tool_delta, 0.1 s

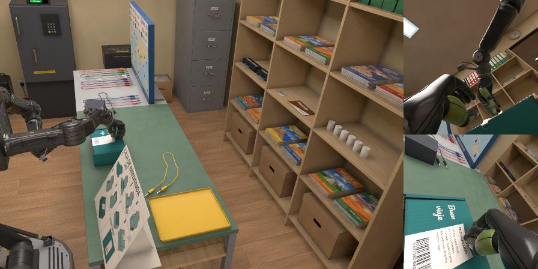R -389 961 1492, 0 100 2, 41 -2 91, 0, tips 13 44 123, 22 47 124, 5 49 124, -12 51 121, -28 53 109. L -536 933 1435, 92 22 32, -20 98 -8, 17, tips 15 -31 125, 21 -63 125, 4 -63 125, -12 -63 121, -27 -65 109. Base. Camera 1899, 4 52 85, 100 -7 0

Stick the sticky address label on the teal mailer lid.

R492502511501499500501t506528485i497486493m500493496 L500500501500500500499t500500500m500501500r500500500l500500500 B500500500
